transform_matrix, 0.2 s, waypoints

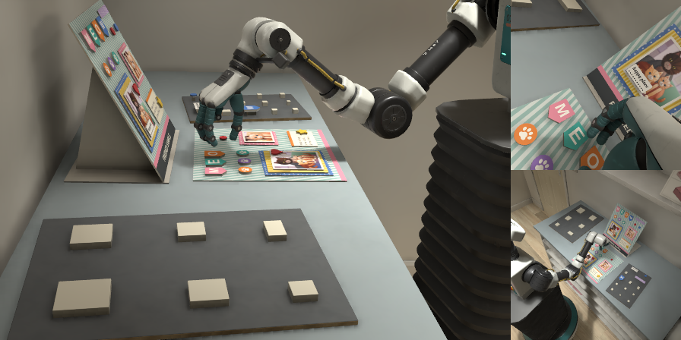R 615 -183 55, -4 -2 -100, 96 29 -4, 34, tips 15 22 124, 24 71 125, 6 71 125, -10 40 66, -21 39 60. Base. Camera 876 1026 506, -25 -89 -39, -97 25 4
matrix: -0.292 0.956 -0.036 0.615 0.957 0.291 -0.016 -0.183 -0.005 -0.039 -0.999 0.055; gripper: 0.034; thumb: 0.015 0.022 0.124; index: 0.024 0.071 0.125; middle: 0.006 0.071 0.125; ring: -0.010 0.040 0.066; little: -0.021 0.039 0.060
base: 0.000 0.000 0.000

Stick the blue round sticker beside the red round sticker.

matrix: -0.079 0.996 -0.032 0.609 0.997 0.079 -0.008 -0.285 -0.005 -0.032 -0.999 0.065; gripper: 0.030; thumb: 0.015 0.025 0.124; index: 0.024 0.069 0.125; middle: 0.007 0.071 0.125
